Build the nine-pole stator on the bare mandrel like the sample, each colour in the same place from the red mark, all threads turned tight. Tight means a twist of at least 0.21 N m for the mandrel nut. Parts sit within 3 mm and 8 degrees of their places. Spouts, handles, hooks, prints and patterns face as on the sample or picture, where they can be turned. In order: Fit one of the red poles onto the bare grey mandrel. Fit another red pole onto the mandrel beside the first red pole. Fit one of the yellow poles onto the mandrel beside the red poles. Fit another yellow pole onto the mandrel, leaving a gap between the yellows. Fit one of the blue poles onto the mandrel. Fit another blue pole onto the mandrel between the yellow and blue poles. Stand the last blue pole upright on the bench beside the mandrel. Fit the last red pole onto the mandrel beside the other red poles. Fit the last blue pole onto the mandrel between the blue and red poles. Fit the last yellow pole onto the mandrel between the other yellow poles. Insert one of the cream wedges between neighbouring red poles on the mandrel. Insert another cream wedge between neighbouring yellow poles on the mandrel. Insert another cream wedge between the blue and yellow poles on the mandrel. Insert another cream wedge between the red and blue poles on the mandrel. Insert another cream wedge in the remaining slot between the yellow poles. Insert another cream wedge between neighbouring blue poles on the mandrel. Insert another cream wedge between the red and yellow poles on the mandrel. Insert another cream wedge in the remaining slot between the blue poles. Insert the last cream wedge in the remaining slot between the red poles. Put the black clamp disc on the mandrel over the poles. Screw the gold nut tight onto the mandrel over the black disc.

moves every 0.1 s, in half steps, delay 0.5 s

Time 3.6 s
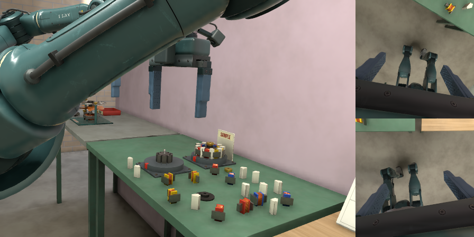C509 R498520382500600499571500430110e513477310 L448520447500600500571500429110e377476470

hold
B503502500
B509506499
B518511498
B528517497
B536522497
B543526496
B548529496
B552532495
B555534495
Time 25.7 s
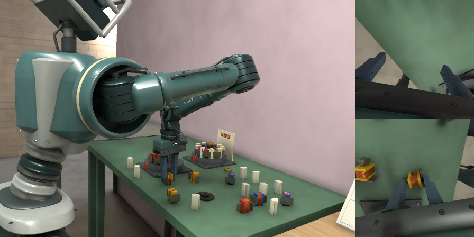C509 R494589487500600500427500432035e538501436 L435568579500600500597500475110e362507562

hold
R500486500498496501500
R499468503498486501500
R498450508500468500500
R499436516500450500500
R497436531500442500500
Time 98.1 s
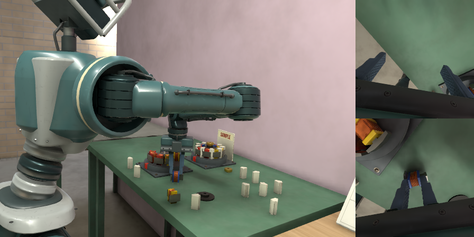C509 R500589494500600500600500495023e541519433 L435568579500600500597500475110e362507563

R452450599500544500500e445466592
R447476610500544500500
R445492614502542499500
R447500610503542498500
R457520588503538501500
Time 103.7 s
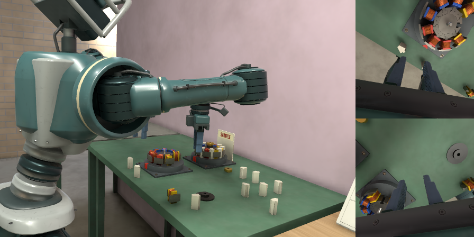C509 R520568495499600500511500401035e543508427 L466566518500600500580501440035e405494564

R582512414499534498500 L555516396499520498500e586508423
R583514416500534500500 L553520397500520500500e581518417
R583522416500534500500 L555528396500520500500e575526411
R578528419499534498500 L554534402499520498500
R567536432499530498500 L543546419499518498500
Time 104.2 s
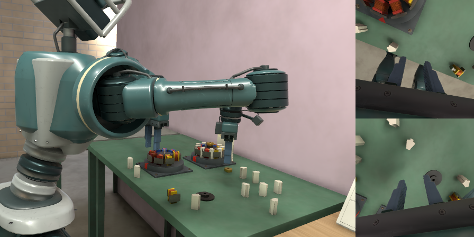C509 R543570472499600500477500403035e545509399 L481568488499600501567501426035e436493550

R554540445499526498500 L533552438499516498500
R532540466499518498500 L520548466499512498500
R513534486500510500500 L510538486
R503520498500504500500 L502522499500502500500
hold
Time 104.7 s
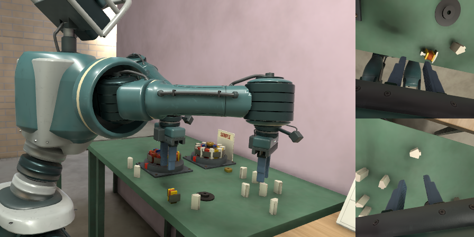C509 R565576449500600500447500415035e541513380 L495575460499600500552500414035e458499526

hold
hold
hold
hold
R498498501
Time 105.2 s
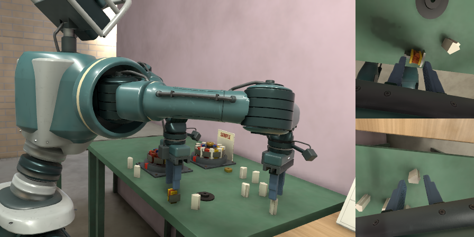C509 R571584443500600500437500422035e540516376 L498585453499600500545500411035e464507516

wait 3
R501510502500502500500 L502512499500502500500
R501516502 L503524498
R500516500500502500500 L501524497
R500512500 L500516500
hold
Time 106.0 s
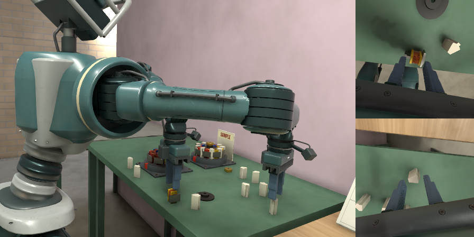C509 R571584443500600500438500422035e540516376 L498585453500600500545500411035e464507516

L500502500
R500500500500500500465 L500500500502500499465
hold
hold
hold
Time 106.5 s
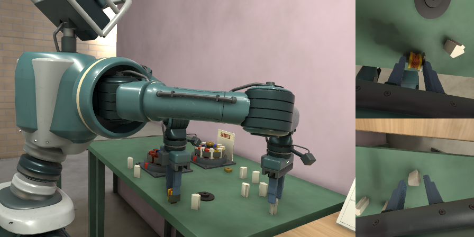C509 R571587444500600500436500423035e540517377 L499590453500600500545500410035e464509515

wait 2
L500482500500498500500
L499462506500494500500
L501442526500488500500
L501430550498482501500
L500436580498476501500
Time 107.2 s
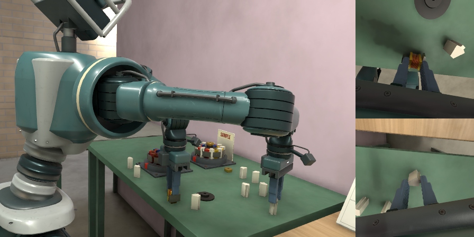C509 R571587444500600500436500423024e540517377 L499590453500600500545500410023e464509515

L500450605500472500500
L500466619500470500500e446472576
L499476625500472500500
L499486625500472500500
L499492625500472500500
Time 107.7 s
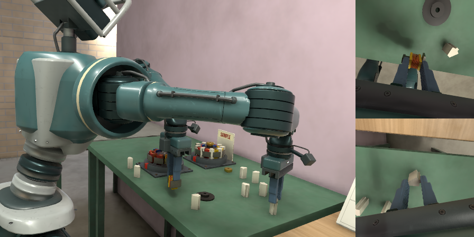C509 R571587444500600500436500423024e540517377 L499578459500600500552500415023e461503521

L499498625501472502500
L500502622501472502500
L501506607502476499500
L501510585502480499500
L499518552500488500500
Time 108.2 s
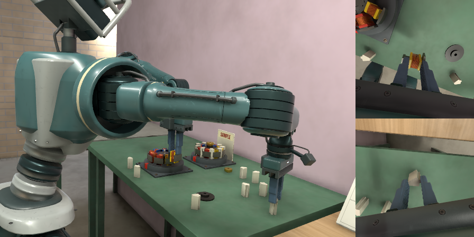C509 R571587444500600500436500423024e540517377 L499569490500600499573499432023e446497542

L500522522500494500500
L501516504e503500498
hold
hold
hold
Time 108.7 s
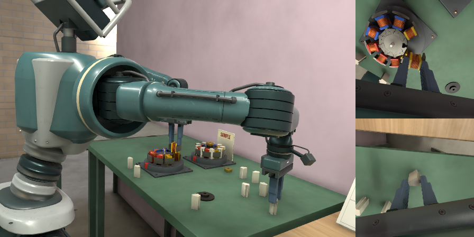C509 R571587444500600500436500423024e540517377 L499570521500600500587500451023e433499554

L502506499501502502500
L503512498503502501500
L502514496
L501512497
L500512500
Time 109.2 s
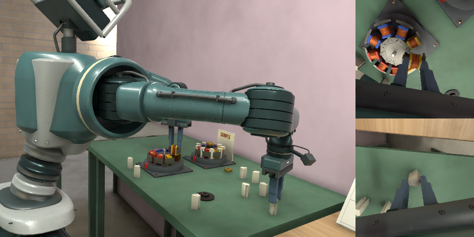C509 R571587444500600500436500423024e540517377 L499574523500600500589500454023e433500555

L498514501501500502500
L500520500
L500522500
L500518500
L500512500
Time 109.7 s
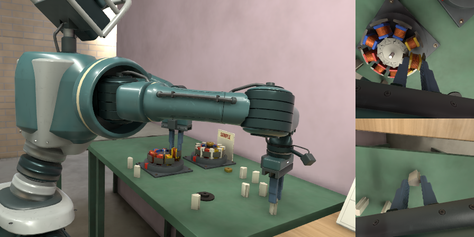C509 R571587444500600500436500423024e540517377 L500577523500600501588500453023e434501554

L500506500
hold
hold
L500502500500500500512
hold
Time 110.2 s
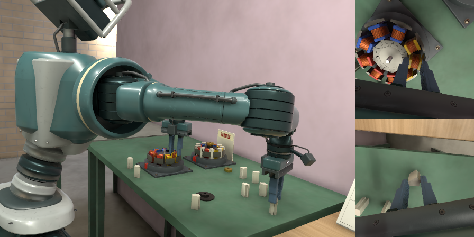C509 R571587444500600500436500423024e540517377 L500582523499600501588501453023e435504554

hold
hold
hold
hold
R500486500 L500490500
R496468505 L498480501
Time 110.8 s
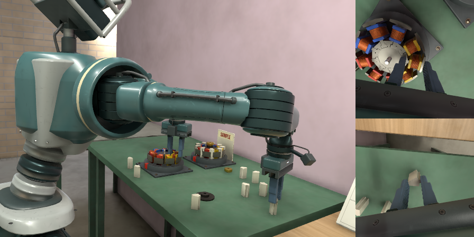C509 R571587444500600500436500423024e540517377 L500582523499600501588501453035e435505554

R481450515e501480504 L495468503500496500500
R465440530 L491458508500492500500
R441442548 L474456523499490498500
R424452562 L456462535499486498500
R415464571 L445468548498482501500
R412472573501498502500 L437474553498482501500
R409480573e514480566 L434482556500482500500e423488526
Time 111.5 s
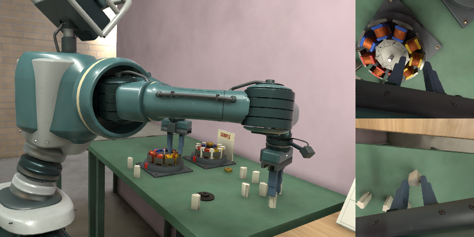C509 R569581445500600500437500423024e540515377 L499579523499600502589501454035e434502554

R409484573e513478574 L432488557500480500500e420488521
R410488574e510482581 L431490558500480500500
R409492576e506486589 L432492560500482500500
R408494574e499484593 L433494558498482501500
R408496574500498500500 L431498558499482503500
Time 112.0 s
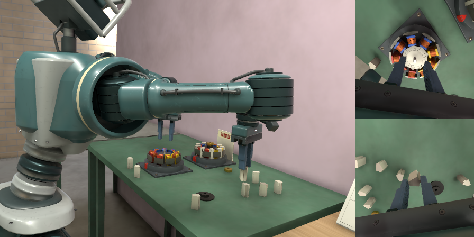C509 R549569461500600500437500422024e543510387 L487569534500600500594500467035e419497561

R410496574 L431498558501480502500
R410498574 L432498557500480500500
R409500573 L433500558500482500500
R409500573 L433502558500482500500
R409502573503498501500e454492595 L434502556500482500500e436514488
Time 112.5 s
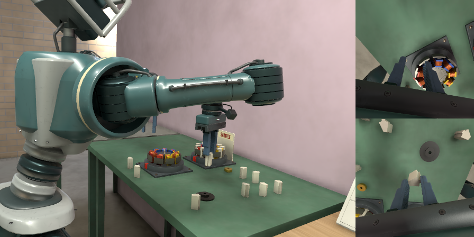C509 R524566481500600500437500422024e545505410 L469566550500600500599500484035e396497566

R411504572 L439502552500482500500
R422504564 L448504544501486502500
R436506552 L457506537501488502500
R460512533 L469508526500490500500
R480516516 L480508516500494500500
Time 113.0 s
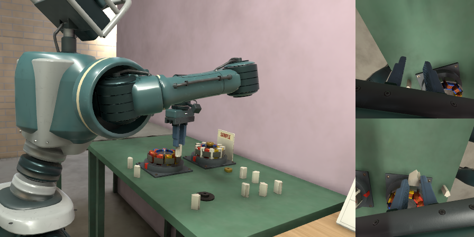C509 R499565502500600499438500422024e538503438 L450566566500600500600500502035e375502566

R493510507 L490506507
hold
R500500500 L500500500
hold
hold
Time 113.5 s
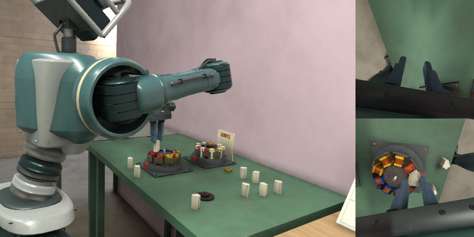C509 R480567517500600500439500421024e525504458 L437567577500600500599500515035e363506563

hold
R502500499
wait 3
R502504499498498501500
R503506501
R503508501498500501500
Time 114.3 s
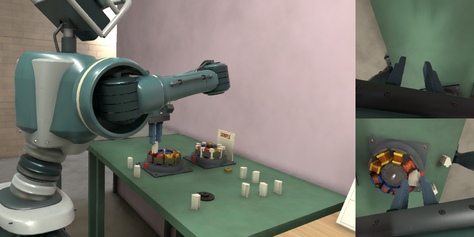C509 R479568518500600500439500421024e525505459 L436568578500600500599500516035e362506563

R500510500
R500514500
R500516500
R500522500
R499526498
R499524498
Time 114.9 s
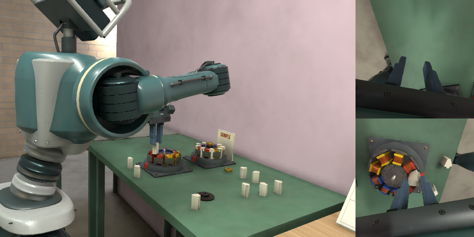C509 R480570518499600499439499421024e525506459 L436567578500600500599500516035e362506563

R500524500
R500520500
hold
hold
hold
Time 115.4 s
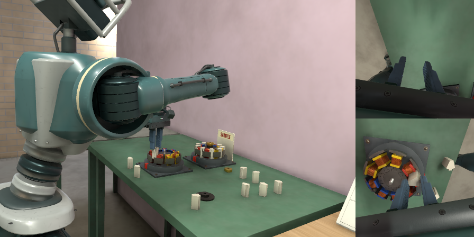C509 R480574518499600499439499421024e525508459 L436567578500600500599500516035e362506563

R500512500
R500520500
R500526500
R500526500
hold
R502512499
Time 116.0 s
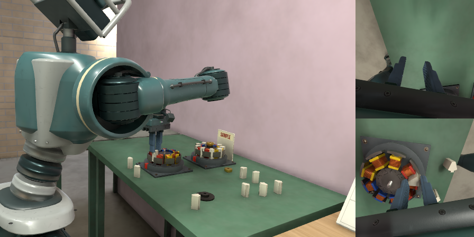C509 R479577518499600499439499421024e525509459 L436567578500600500599500516035e362506563

hold
hold
R502506499
R502502499499500498511
hold
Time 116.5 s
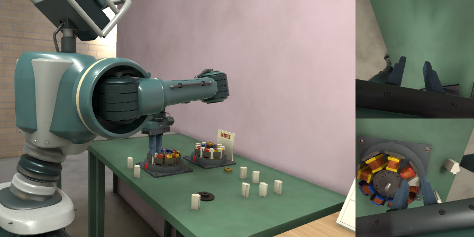C509 R479580518499600499439499421024e525511460 L436567578500600500599500516035e362506563

R500502500500500500500
R500500500
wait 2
R501488497
R503476491500504500500
R516478467500512500500
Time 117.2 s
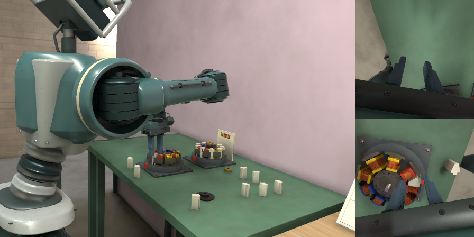C509 R479580518500600499439499421035e525511460 L436567578500600500599500516035e362507563

R529486441500520500500
R542492417500528500500
R546496402500534500500e555482411
R550498397498536501500e551484401
R549500395498536501500
R551500394500536500500
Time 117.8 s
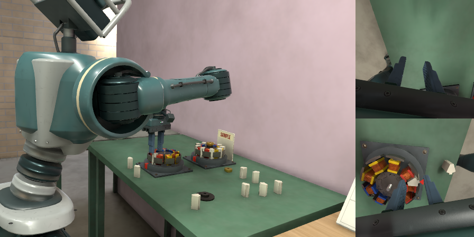C509 R481576514500600499436499423035e527509457 L436568578500600500599500516035e362506563

R552500396500536500500
R552502396498536501500
R552506396497536499500
R551510394499534498500e495510360
R549514398500534500500
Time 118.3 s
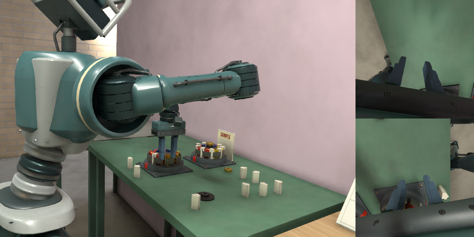C509 R493575489499600500416499446035e541505432 L436568578500600500599500516035e362506563

R542520413498530501500
R534528430497526499500
R522532458499518498500
R511530480499510498500
R503516493
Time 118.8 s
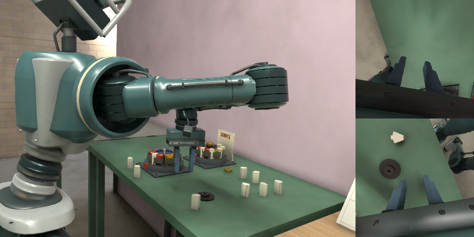C509 R508576460500600500403500477035e545507396 L436568578500600500599500516035e362506563

hold
R500500500
hold
R501502502
R502510499
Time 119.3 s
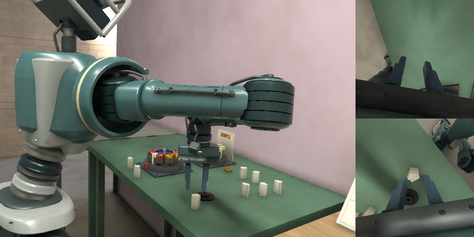C509 R515583444500600500400500498035e539513374 L436567578500600500599500516035e362506563

R502518499
R502516499
R502512499
hold
hold
R500500500500500500465
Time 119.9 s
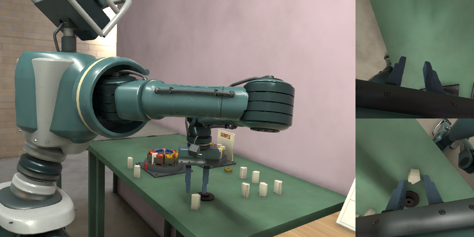C509 R515585444500600500400500498035e539514374 L436567578500600500599500516035e362506563

hold
hold
hold
hold
hold
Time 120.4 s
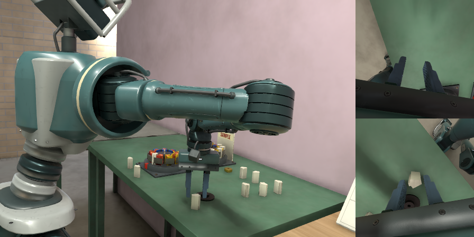C509 R515587444500600500400500498035e539515375 L436567578500600500599500516035e362506563

R499482503500502500500
R500462507
R497444524500502500500
R491434547500504500500e517460549
R486436578500506500500
R482446600500506500500
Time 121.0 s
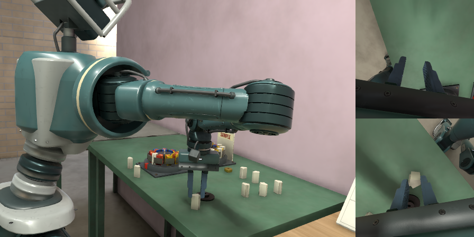C509 R515587444500600500400500498024e539515375 L436567578500600500599500516035e362506563

R481462613500504500500
R480476619500504500500
R478484620501506502500
R480488621503506501500e484484621
R480494621502506499500
